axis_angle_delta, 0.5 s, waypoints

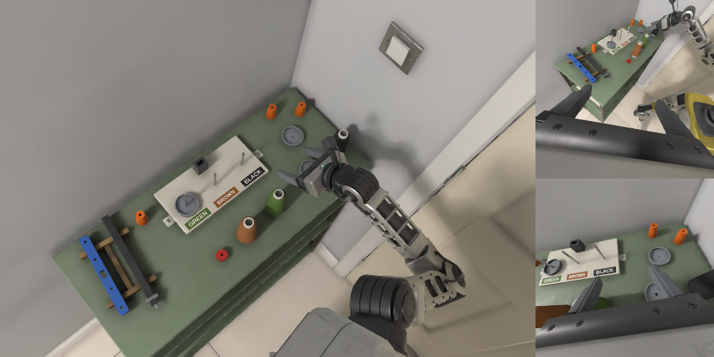R 268 -543 111, 69 -34 -64, -45 -89 0, 82. L 409 73 278, -5 -79 -62, -100 3 4, 110. Camera 270 7 1179, 4 -41 -91, -94 -31 10

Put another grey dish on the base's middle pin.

right position: -4.3 -4.3 -5.7; rotation: -0.02 0.01 -1.00 7.5
left position: 0.0 0.0 0.0; rotation: 0.24 -0.10 0.96 0.1
